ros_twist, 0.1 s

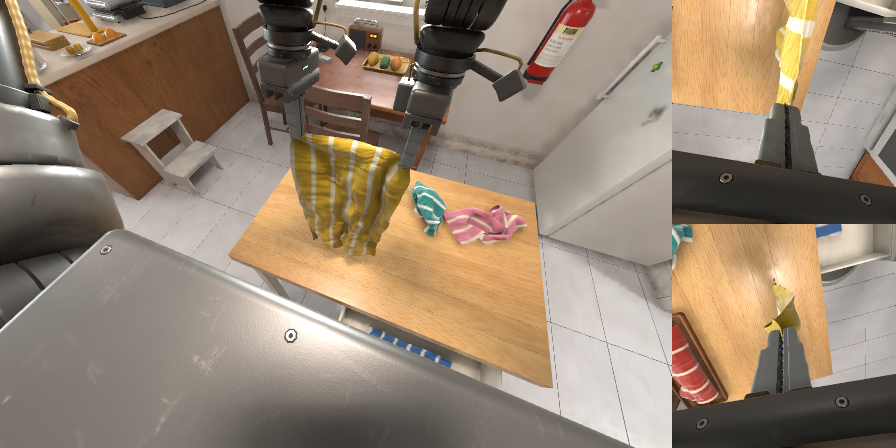R 442 24 1255, -14 0 -99, -99 0 14, 2. L 440 239 1254, -14 0 -99, -99 0 14, 2. Base. Camera 114 28 1520, 50 20 -84, 37 -93 0

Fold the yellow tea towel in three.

right_twist: {linear: {x: 0.000, y: 0.000, z: 0.000}, angular: {x: 0.00, y: 0.00, z: 0.00}}
right_gripper: {position: 0.000}
left_twist: {linear: {x: 0.000, y: 0.000, z: 0.000}, angular: {x: 0.00, y: 0.00, z: 0.00}}
left_gripper: {position: 0.000}
cmd_vel: {linear: {x: 0.000, y: 0.000}, angular: {z: -0.01}}
